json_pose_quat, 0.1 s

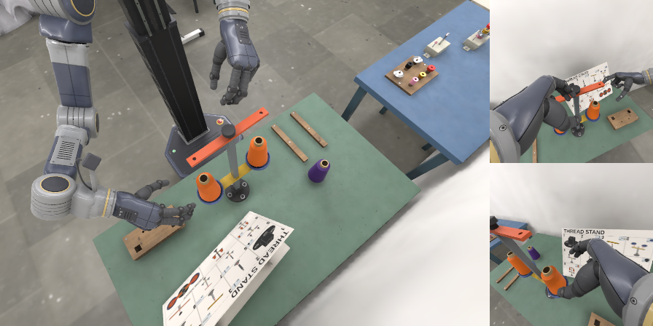R 534 -263 333, -10 72 -69, 99 16 2, 80, tips 15 -1 124, 23 94 126, 6 94 126, -10 40 66, -21 39 60. L 450 -54 481, 4 -54 -84, -100 4 -8, 39, tips 15 -20 124, 24 -74 125, 6 -74 125, -10 -40 66, -22 -39 60. Base. Camera 767 -222 900, -33 23 -92, 61 79 -1
{"right": {"position": [0.534, -0.263, 0.333], "rotation": [0.294, -0.591, -0.704, -0.262], "gripper": 0.080, "thumb": [0.015, -0.001, 0.124], "index": [0.023, 0.094, 0.126], "middle": [0.006, 0.094, 0.126], "ring": [-0.010, 0.040, 0.066], "little": [-0.021, 0.039, 0.060]}, "left": {"position": [0.450, -0.054, 0.481], "rotation": [0.178, 0.655, -0.701, 0.220], "gripper": 0.039, "thumb": [0.015, -0.020, 0.124], "index": [0.024, -0.074, 0.125], "middle": [0.006, -0.074, 0.125], "ring": [-0.010, -0.040, 0.066], "little": [-0.022, -0.039, 0.060]}, "base": [0.000, 0.000, 0.000]}

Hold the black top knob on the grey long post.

{"right": {"middle": [0.006, 0.095, 0.126], "little": [-0.021, 0.039, 0.059]}, "left": {"position": [0.469, -0.063, 0.481], "rotation": [0.133, 0.648, -0.732, 0.161], "index": [0.024, -0.074, 0.126], "little": [-0.021, -0.039, 0.059]}}
